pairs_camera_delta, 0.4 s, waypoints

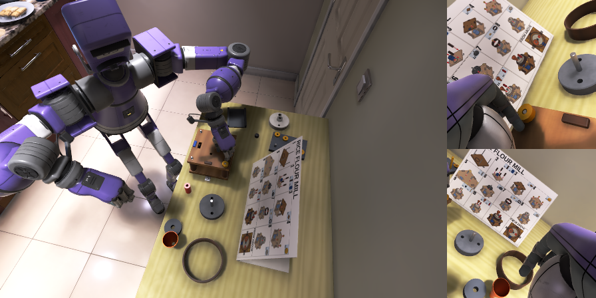R -285 131 656, -2 55 83, 98 16 -9, 28, tips 15 17 124, 15 76 125, 6 44 74, -10 40 66. L -4 22 958, -1 55 84, -59 -68 44, 23, tips 15 -19 124, 14 -71 125, 6 -44 74, -10 -40 66. Base. Camera 1786, 1 -55 -83

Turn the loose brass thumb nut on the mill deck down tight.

R: position x=+1 y=+1 z=+0 thumb thumb_x=+0 thumb_y=+0 thumb_z=+0 middle middle_x=+0 middle_y=+0 middle_z=+0 ring ring_x=+0 ring_y=+0 ring_z=+0 | L: position x=+9 y=+9 z=-4 rotation rx=+0.0 ry=-0.1 rz=+0.0 grip=+6 thumb thumb_x=+0 thumb_y=+0 thumb_z=+0 index index_x=-1 index_y=-13 index_z=+0 middle middle_x=+0 middle_y=+0 middle_z=-1 ring ring_x=+0 ring_y=+0 ring_z=+0 | base forward=+0 left=+0 turn_left=+0.0
